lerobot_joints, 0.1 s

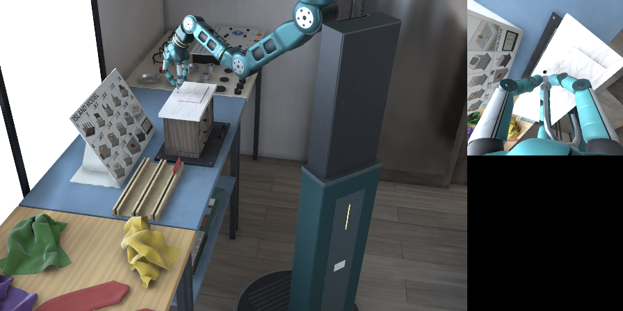R joints -18 42 71 20 -79 152, 608 210 241, -2 1 -100, -66 -75 0, 13, tips 0 -13 152, 13 7 151, -13 8 152. Torso joints 833. Base. Camera -1117 995 1120, 72 -43 -54, -51 -86 1
{"j1.pos": -17.6, "j2.pos": 42.3, "j3.pos": 71.4, "j4.pos": 20.4, "j5.pos": -79.1, "j6.pos": 152.2, "grip.pos": 9, "thumb_x.pos": 0.0, "thumb_y.pos": -13.4, "thumb_z.pos": 151.9, "index_x.pos": 13.0, "index_y.pos": 7.5, "index_z.pos": 151.2, "middle_x.pos": -13.4, "middle_y.pos": 7.7, "middle_z.pos": 152.1, "t1.pos": 833.3, "forward.pos": 0.0, "left.pos": 0.0, "turn_left.pos": 0.0}

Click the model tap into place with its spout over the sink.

{"j1.pos": -17.6, "j2.pos": 42.3, "j3.pos": 70.6, "j4.pos": 20.5, "j5.pos": -78.4, "j6.pos": 151.9, "grip.pos": 16, "thumb_x.pos": -1.0, "thumb_y.pos": 13.9, "thumb_z.pos": 134.7, "index_x.pos": -19.0, "index_y.pos": -7.5, "index_z.pos": 125.2, "middle_x.pos": 21.7, "middle_y.pos": -15.3, "middle_z.pos": 121.9, "t1.pos": 833.3, "forward.pos": 0.3, "left.pos": 0.0, "turn_left.pos": 0.0}
